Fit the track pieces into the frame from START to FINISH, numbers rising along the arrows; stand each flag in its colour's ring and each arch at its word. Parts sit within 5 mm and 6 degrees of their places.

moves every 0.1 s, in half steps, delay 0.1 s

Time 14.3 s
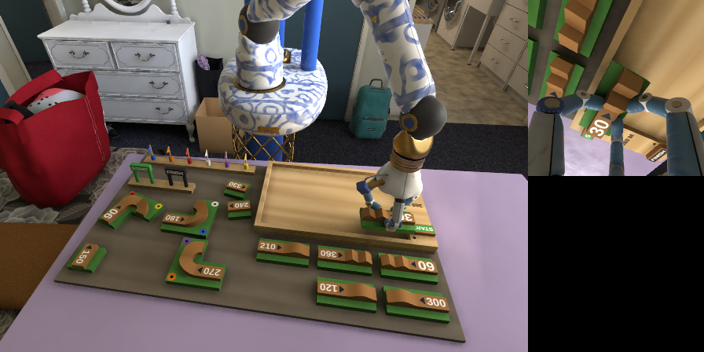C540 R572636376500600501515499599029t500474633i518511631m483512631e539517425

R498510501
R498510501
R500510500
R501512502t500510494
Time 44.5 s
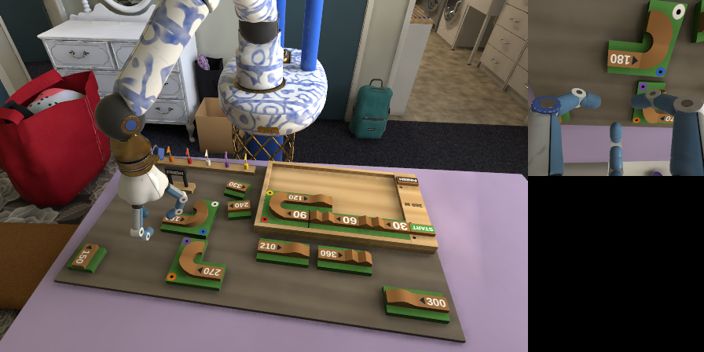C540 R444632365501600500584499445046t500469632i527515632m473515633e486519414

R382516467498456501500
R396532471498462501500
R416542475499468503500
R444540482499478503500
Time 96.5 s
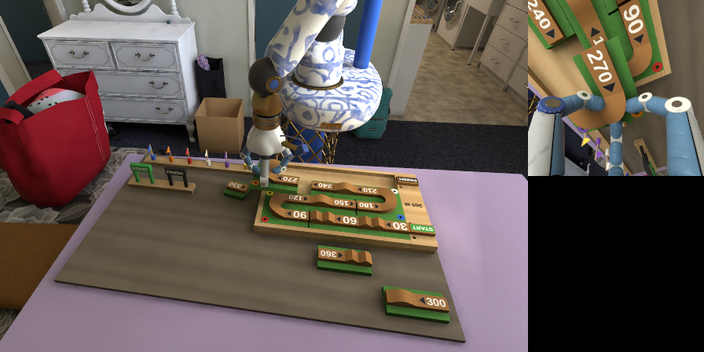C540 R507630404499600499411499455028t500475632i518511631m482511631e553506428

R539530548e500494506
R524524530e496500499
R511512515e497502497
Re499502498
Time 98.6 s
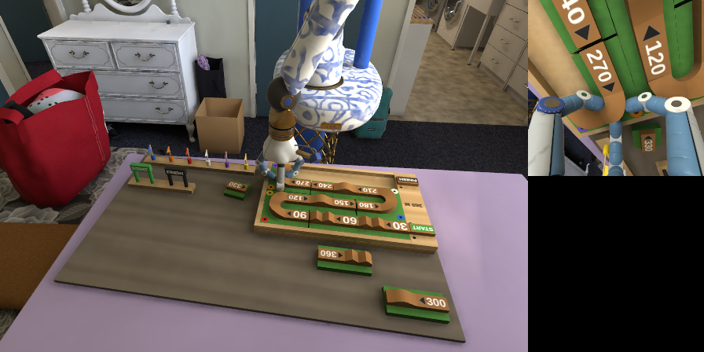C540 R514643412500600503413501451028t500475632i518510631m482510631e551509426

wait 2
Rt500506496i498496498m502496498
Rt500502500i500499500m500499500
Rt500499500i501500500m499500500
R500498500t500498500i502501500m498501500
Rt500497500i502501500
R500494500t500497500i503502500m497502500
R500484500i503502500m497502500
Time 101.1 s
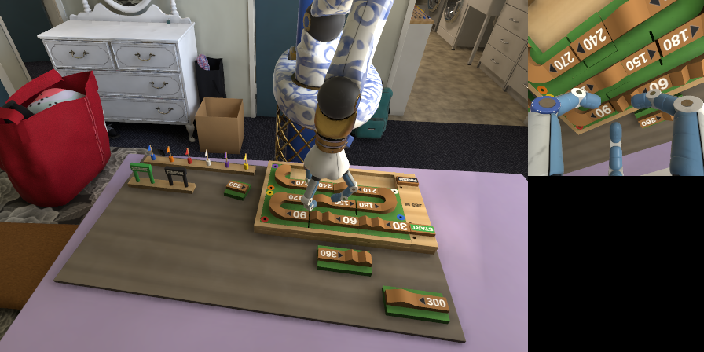C540 R537631383499600501544501410046t500469632i527516632m473515632e560506430

R543500444499420498500
R543500444499420498500
R541500445497420499500
R543498444498420501500e498524482
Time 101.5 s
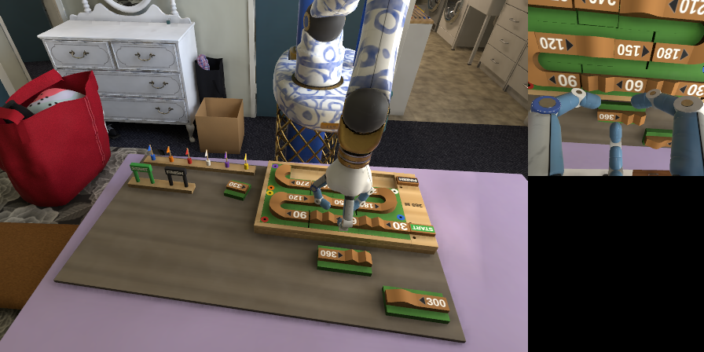C540 R546631371499600501587501450046t500469632i527516632m473515632e558510426

R543500444500418500500e500528479
R543500444500418500500e497532478
R541500445499420498500e493534477
R541500445499420498500
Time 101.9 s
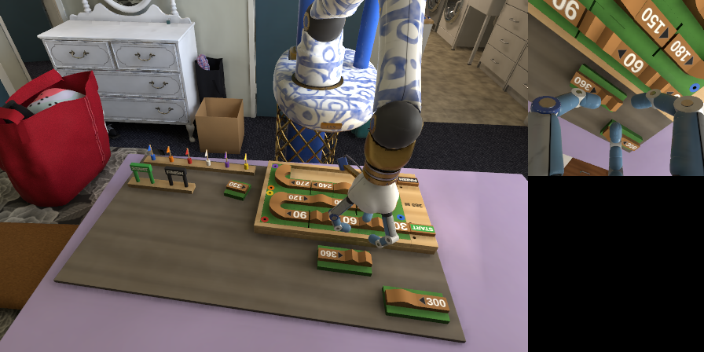C540 R556631360499600500600501507046t500469632i527516632m473515632e558516422

R543500444499420498500
R543500444498420501500
R543500444498418501500
R543506444499418498500
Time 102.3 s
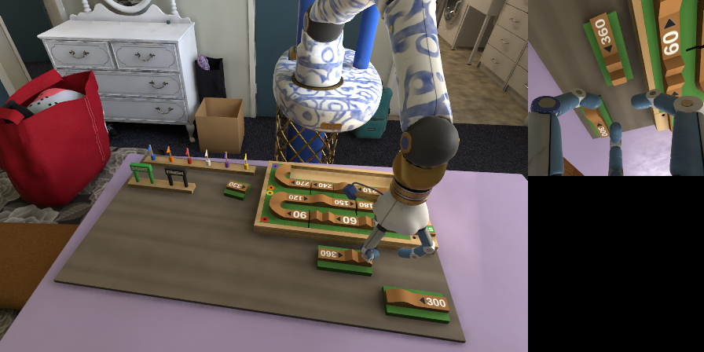C540 R564631348500600501579500561046t500469632i527516632m473515632e557525416

R541514445499422498500
R535532451498432501500
R531544460498444501500
R523542474499460498500
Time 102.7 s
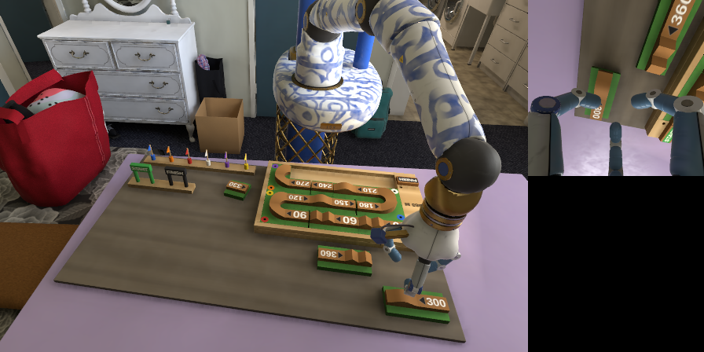C540 R573634337500600501535499594046t500469632i527516632m473515632e557540410

R513530483499474498500
R506514492
hold
R500500500498500501500
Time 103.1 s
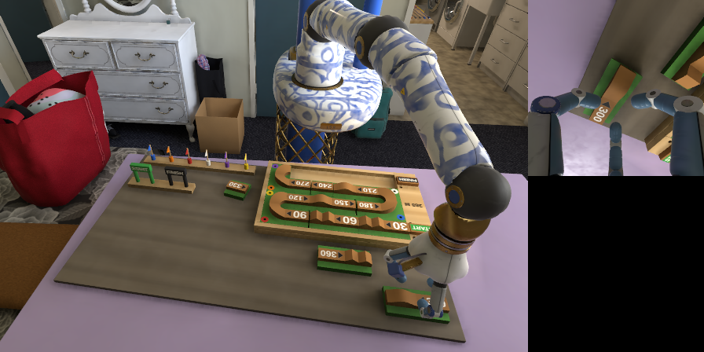C540 R576641333500600501515499599046t500469632i527516632m473515632e559552408

hold
hold
R501508497
R501516496
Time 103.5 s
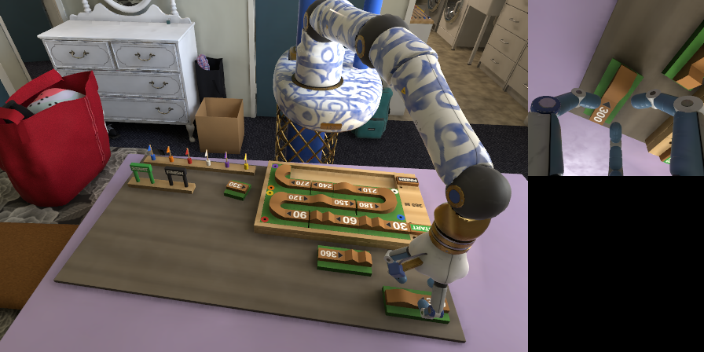C540 R576641333500600500515500599046t500469632i527516632m473515632e559552408

R501522497
R500522500
R500520500
R500514500t500502500i498499500m502499500
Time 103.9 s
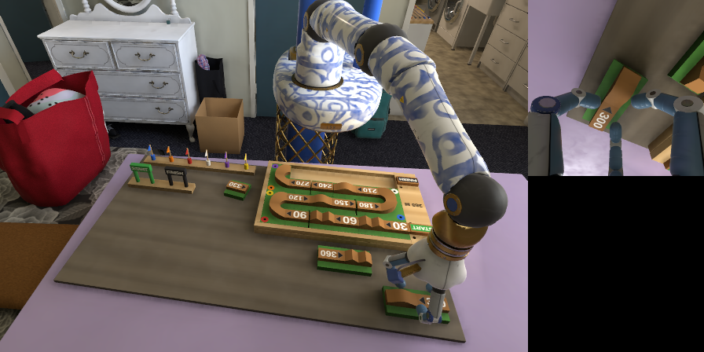C540 R577645332500600500515500599046t500469632i527516632m473515632e559556407

R500508500t500507500i493496500m507497500
R500504500t500510500i490494500m510495500
Rt500511500i490494500m509495500
Rt500500499i500500499m500500499
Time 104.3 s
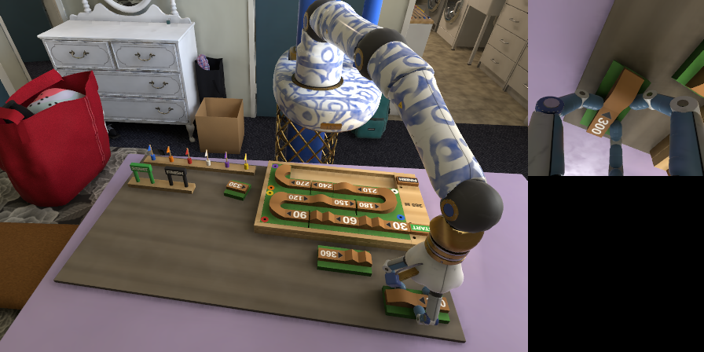C540 R576647332500600500515500599036t500474633i522513633m478513632e559558407

Rt500502497i499497496m501497496
Rt500505495i496495494m504495494
Rm504495496
Rt500508497i494495496m506495497
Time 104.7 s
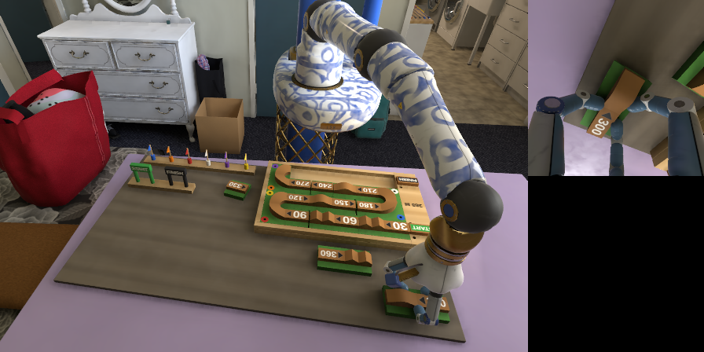C540 R577647332500600500515500599032t500474632i519513631m481513631e559558407

R500496500
R499488503i496495498
R497472505500504500500
R494448513500514500500
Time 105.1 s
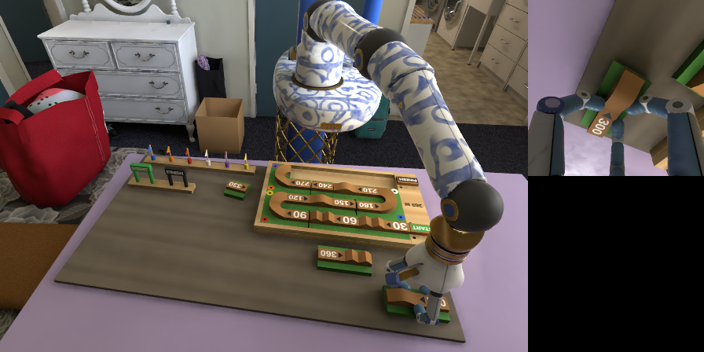C540 R577646332500600500515500599029t500475632i517513630m484513630e559557407

R489428525500526500500
R482426542500542500500i498494498m502494498e496386527
R474436557502556499500e498388534
R469460567502568499500
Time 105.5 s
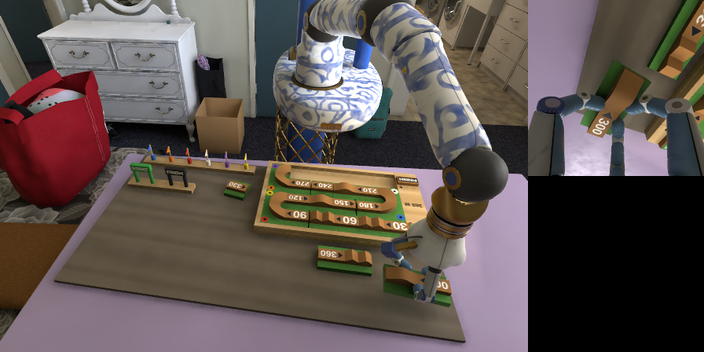C540 R574634337500600500532500595028t500475632i516512630m484513630e558539410

R467480574502576499500
R466494576502578499500
R467498578502580499500
R466498576503580501500m502493498
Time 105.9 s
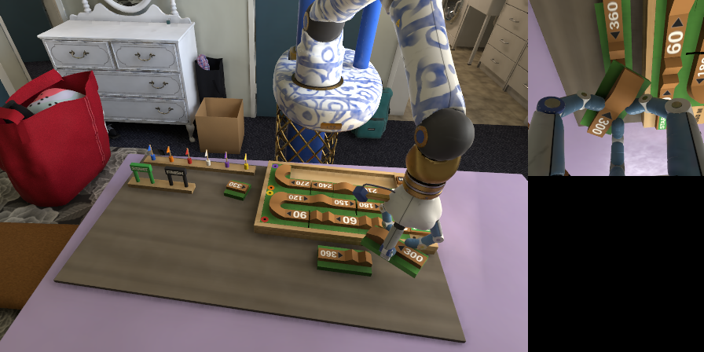C540 R568629352501600500575500566028t500475632i516512631m484513631e557520419

R466498576503578501500
R467498578502578499500e516458537
R467500578502578499500e516462537
R468500576503580501500i499493498m502493497
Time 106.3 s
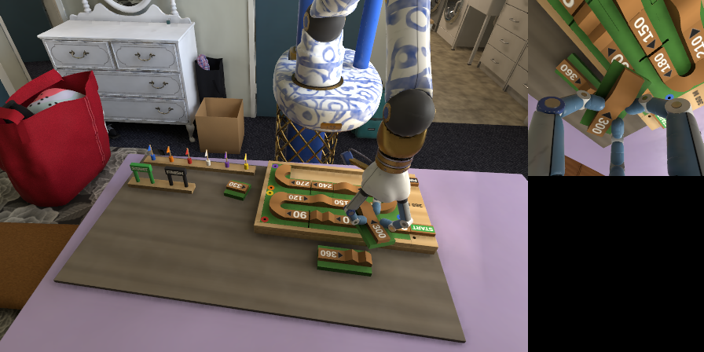C540 R560629368501600500599499515028t500475632i516512631m484512631e559509427

R468500576503578501500
R466498576502578499500
R466498576500578500500
R466500576502578499500
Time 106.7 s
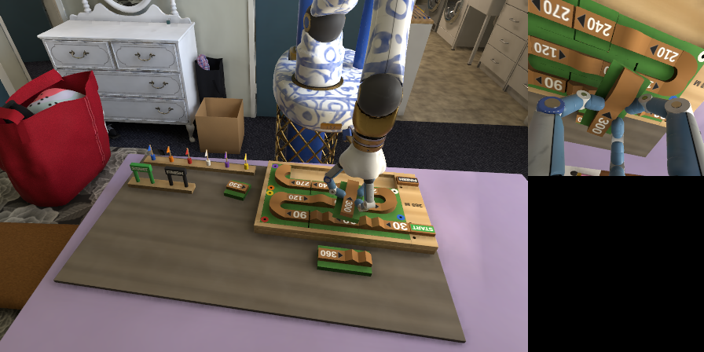C540 R553629384501600500591499460028t500475632i517512631m484512631e560502434

R468500576502578499500
R466500576503578501500
R466500576503578501500t500508496i500494498m501493497
R468502576502578499500e500484521
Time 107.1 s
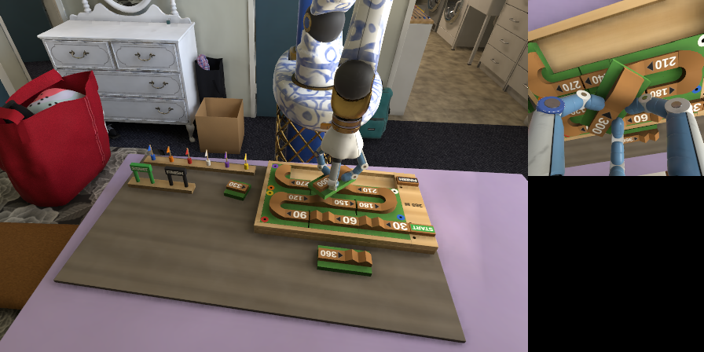C540 R546629399500600500555499416028t500474632i517512631m484512631e559497440

R467506574502574499500
R470520564500566500500
R477532552501554502500
R485534537503536501500
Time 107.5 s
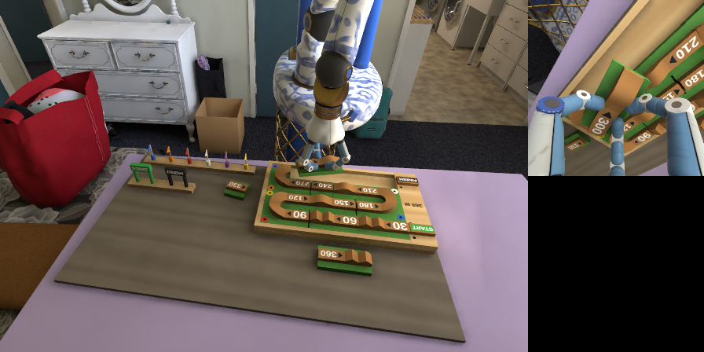C540 R539630414501600499505499400028t500474632i517512631m484512631e557494443

R491524524502522499500i501494499m500492498
R495512510
hold
R500500500500500500500
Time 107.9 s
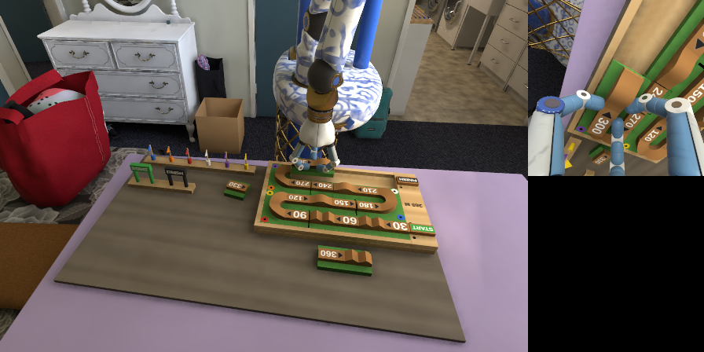C540 R536636420500600500485500401028t500474632i517512631m484512631e553496440

hold
hold
R501502502499500503500
R501506502497500503500
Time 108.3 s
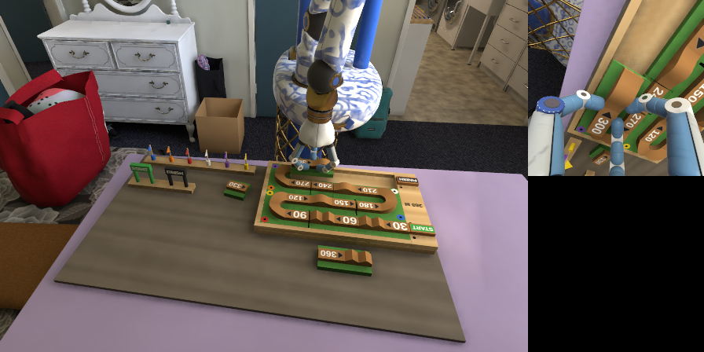C540 R536636420500600500485500401028t500474632i517512631m484512631e553496440

R500508500
R500510500
R502512499
R500512500
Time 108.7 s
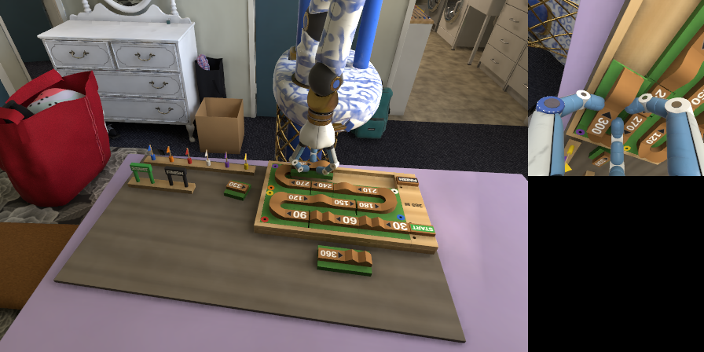C540 R536638420499600499485499401028t500474632i517512631m484512631e551497438

R500510500
R500510500
R498510501
R498512501
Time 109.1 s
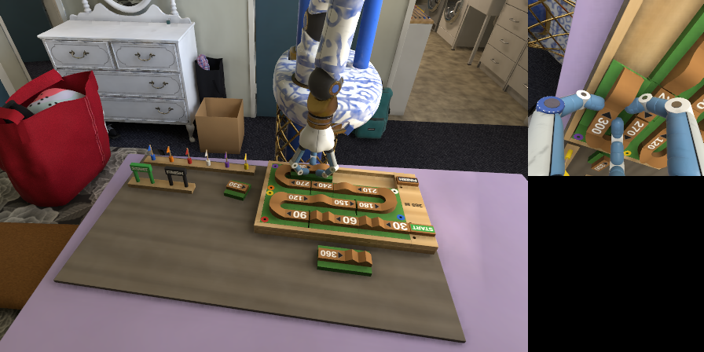C540 R537640420499600499485499401028t500474632i517512631m484512631e549498436

R496510499
R498508501
R498506501
hold
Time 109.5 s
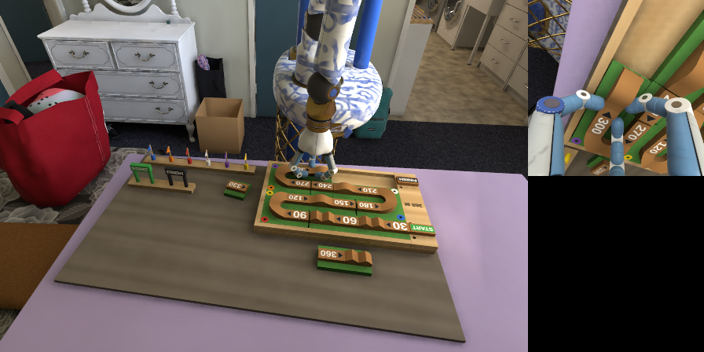C540 R536643420499600499485499401028t500474632i517512631m484512631e545500434

hold
R500500500
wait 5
R500498500t500505498i500497500m500497499
Rt500501500i500499500m500499500
Rt500499500i501500500m499500500
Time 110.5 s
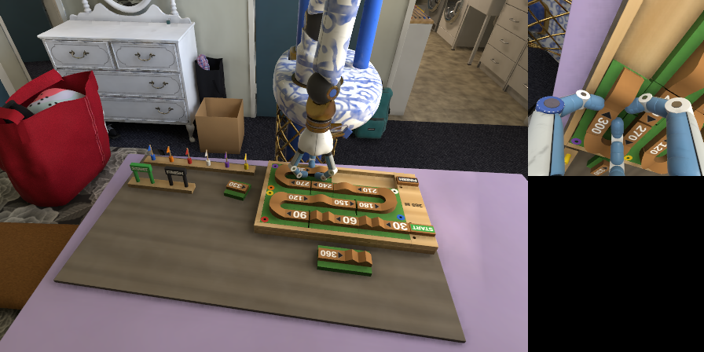C540 R536643420499600499485499401029t500474632i517512631m484512631e545500434

Rt500498500i502501500m498501500
R500498500t500498500i503501500m497501500
R500494500t500497500i503501500m497501500
R500484500t500495499i507503500m493503500
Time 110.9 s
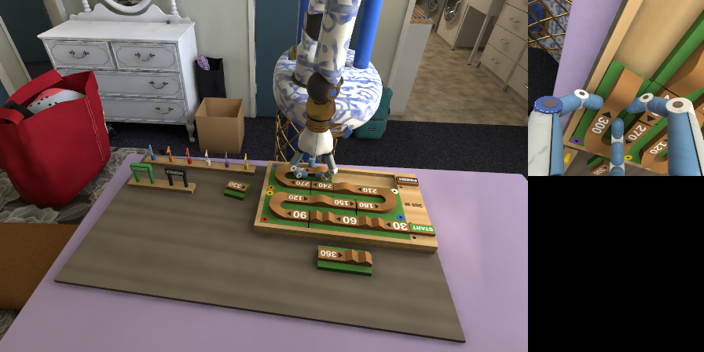C540 R536642420499600499485499401032t500472633i518513631m482513631e545500434

R498472501t500497500i507503501m493503501
R491460499500502500500t500499500i506502501m494502501
R482454495m496501501
R457466491500504500500
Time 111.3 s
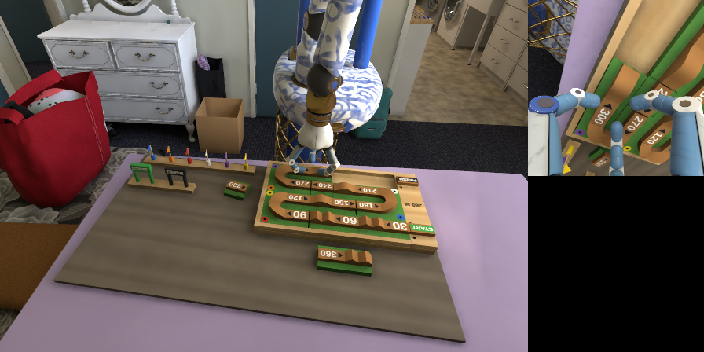C540 R535637420499600499485498401044t500468633i525515632m476515632e550496439

R431484487500508500500
R399498480502512499500
R379500476502514499500
R370502475502516499500e450532462
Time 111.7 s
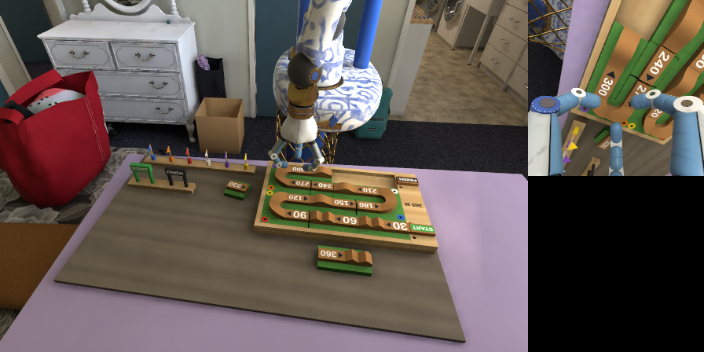C540 R522632417500600499479499402046t500469633i526515632m474516632e547495440

R370508475501516502500
R383524475501514502500
R403538481500510500500
R432536486500508500500
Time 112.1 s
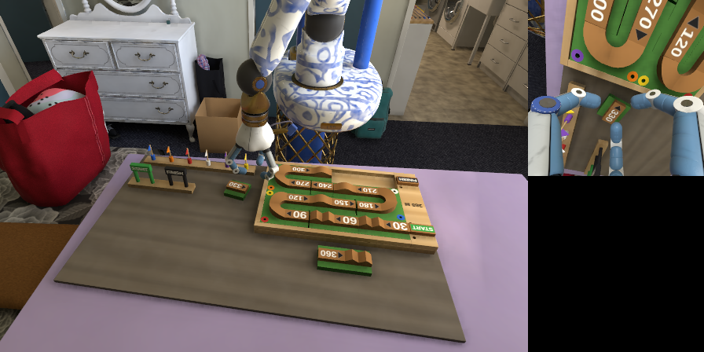C540 R496635411500600500469500405046t500469633i526515632m474516632e535504431

R460528492
R484514497
R496506499
hold
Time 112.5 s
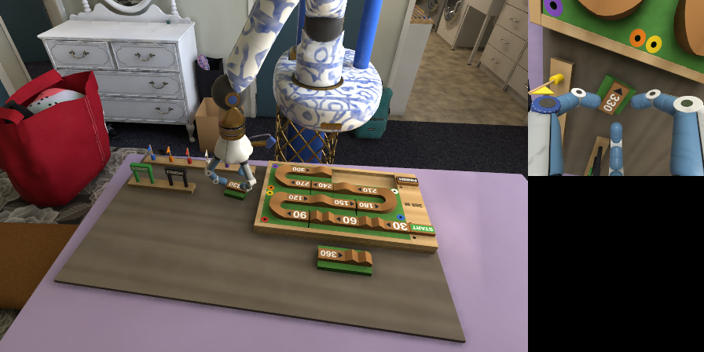C540 R486641409501600501466501406046t500469633i526516632m474516632e527511426

hold
R501506497
R501514497498502501500
R499522498
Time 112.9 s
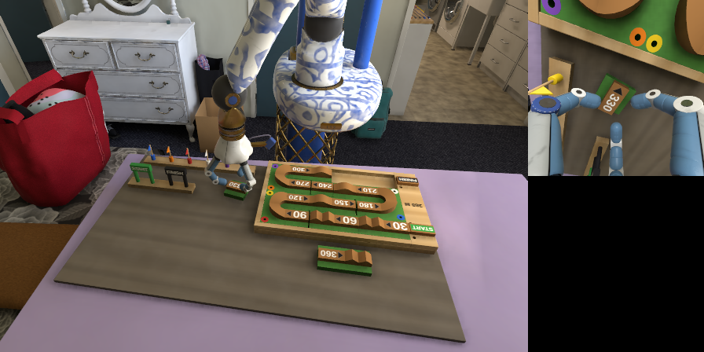C540 R486641409500600500466500406046t500469633i526515632m474516632e527511426

R500522500500500500500
R500518500
R500514500t500502500i498499501m502499501
R500510500t500507500i493496501m507496501
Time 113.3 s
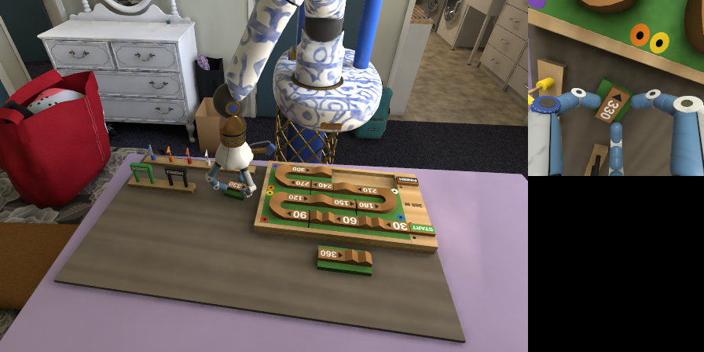C540 R486646408500600500465500406046t500469633i526515632m474516632e525514425

Rt500511500i490494500m510494500
Rt500511500i491494500m509494500
Rt500501499i499499498m501499498
Rt500502496i498497496m501497496
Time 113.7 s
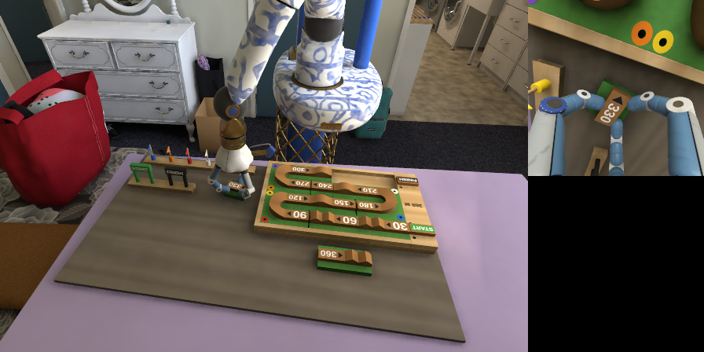C540 R486647408500600500465500406032t500475634i519513634m481513634e524514424

Rt500505495i496495494m504495494
Ri496495496m504495496
Rt500508498i496494498m505495498
hold
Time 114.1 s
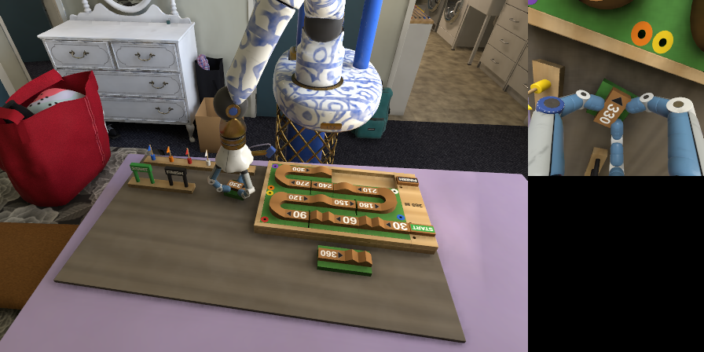C540 R486647408500600500465500406031t500474632i518512631m482512631e524514424

R501488502m503495499
R503474501t500507497m502494498
R509452501
R520434502500498500500
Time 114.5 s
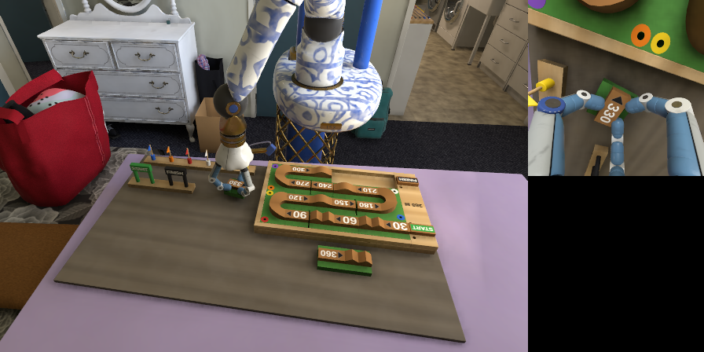C540 R486645408500600500465500406029t500475633i517512632m483512631e525513425

R541430503500496500500e559450531
R565438506500494500500
R591458508502492499500t500508496i498493497m501494498
R608478509502492499500
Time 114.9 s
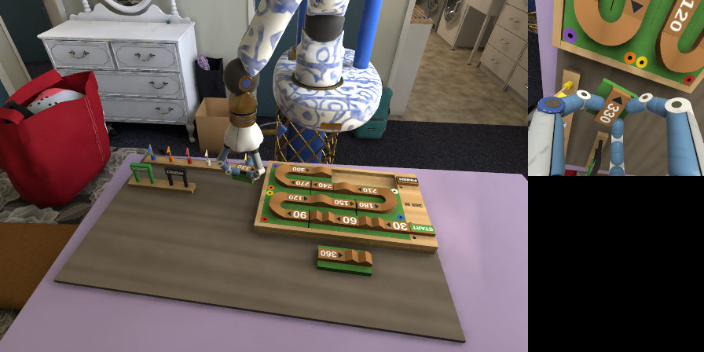C540 R494631409500600499468499405029t500475633i517512632m483512631e536502432

R619494510502490499500
R623500510502490499500
R626500512501490497500
R626500512499490498500i499493498m500493499e566486529
